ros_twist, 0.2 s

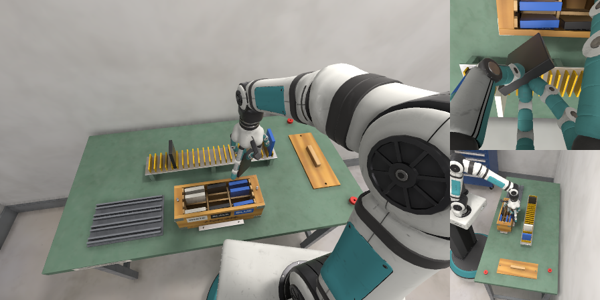R 452 174 254, 0 0 -100, 59 80 0, 10, tips 0 -14 146, 99 -32 140, 7 10 147, -7 10 146, -89 -29 145. Base. Camera 16 197 826, 61 7 -79, 12 -99 0

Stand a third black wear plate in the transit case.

twist: {linear: {x: -0.147, y: 0.141, z: 0.005}, angular: {x: -0.04, y: 0.02, z: -1.03}}
gripper: {position: 0.000}
thumb: {thumb_x: 0.000, thumb_y: 0.000, thumb_z: 0.000}
index: {index_x: 0.000, index_y: 0.000, index_z: 0.000}
middle: {middle_x: 0.007, middle_y: -0.001, middle_z: -0.001}
ring: {ring_x: -0.005, ring_y: -0.005, ring_z: 0.000}
little: {little_x: 0.000, little_y: 0.000, little_z: 0.000}
cmd_vel: {linear: {x: 0.000, y: 0.000}, angular: {z: 0.00}}
